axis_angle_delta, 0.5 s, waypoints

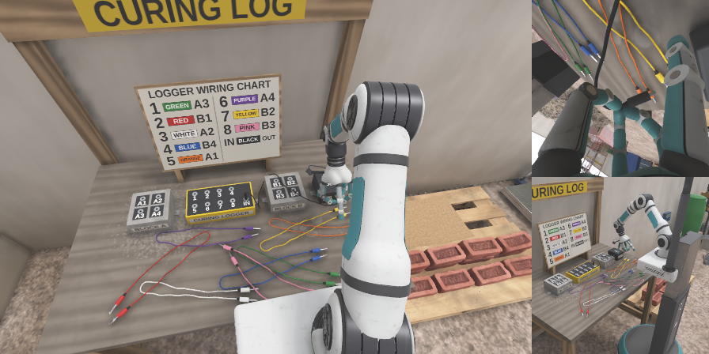R 476 -173 142, -50 -4 -86, 4 -100 2, 1, tips 0 -10 133, 97 -32 142, 7 8 132, -4 3 133, -89 -29 145. Base. Camera 16 172 896, 64 -12 -76, -18 -98 0

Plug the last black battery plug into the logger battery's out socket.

position: 3.8 0.0 -5.5; rotation: 0.37 0.60 0.71 3.6; gripper: 0.0; thumb: 0.0 0.4 -0.3; index: -0.2 0.0 0.0; middle: -0.3 -0.2 -0.2; ring: 0.3 -0.2 -0.2; little: 0.1 0.0 0.1
base: 0.0 0.0 0.0
